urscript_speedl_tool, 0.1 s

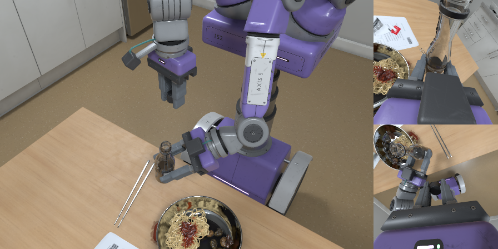R -30 479 564, 0 100 0, -71 0 70, 27. L -55 628 486, -89 43 -16, -31 -30 90, 46. Camera 772, 0 71 71, 100 0 0

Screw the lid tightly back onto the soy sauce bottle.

speedl(in_tool([0.000, 0.000, 0.000, 0.00, 0.00, 0.00]), a=5) # right
rq_move(255) # right
speedl(in_tool([-0.009, 0.074, -0.013, 0.11, 0.05, 0.72]), a=5) # left
rq_move(156) # left
